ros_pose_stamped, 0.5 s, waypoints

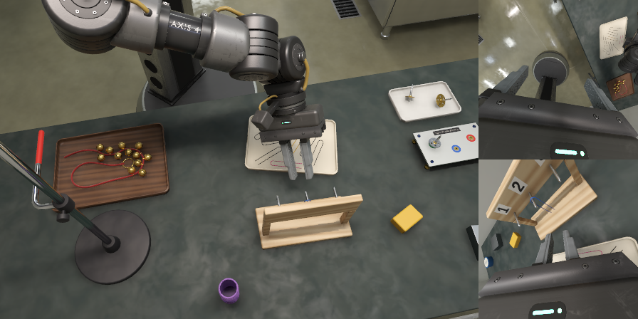R 613 -375 58, 54 -40 -74, -83 -38 -40, 20. L 457 -9 388, 0 0 -100, 0 -100 0, 110. Camera 706 -688 669, -29 39 -87, 82 57 -2
right_pose: {position: {x: 0.6134, y: -0.3746, z: 0.0580}, orientation: {x: -0.749, y: 0.557, z: -0.360, w: 0.000}}
right_gripper: {position: 0.0204}
left_pose: {position: {x: 0.4570, y: -0.0093, z: 0.3877}, orientation: {x: -1.000, y: -0.001, z: 0.000, w: 0.000}}
left_gripper: {position: 0.1100}

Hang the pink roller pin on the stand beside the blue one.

right_pose: {position: {x: 0.5963, y: -0.3558, z: 0.0563}, orientation: {x: -0.603, y: 0.754, z: -0.214, w: 0.148}}
right_gripper: {position: 0.0004}
left_pose: {position: {x: 0.4571, y: -0.0092, z: 0.3877}, orientation: {x: -1.000, y: -0.001, z: 0.000, w: 0.000}}
